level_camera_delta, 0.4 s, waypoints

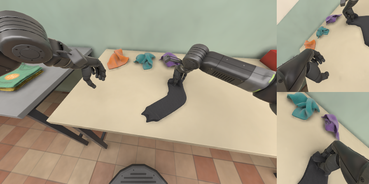R 222 381 421, -2 100 -9, 23 9 97, 6, tips 14 28 125, 21 49 125, 4 48 126, -13 48 122, -27 49 109. L -171 266 291, -1 100 0, -39 0 -92, 37, tips 15 -21 124, 21 -72 125, 4 -73 125, -13 -73 121, -28 -75 109. Base. Head 0 34. Camera 398, 0 75 66, 100 0 0

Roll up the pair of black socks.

R499503494500499500494t505539484i498483491m502489493r500500500l500500500 L500501500500500500501t500500500m500501499r500500500l500500500 B500500500 E496500
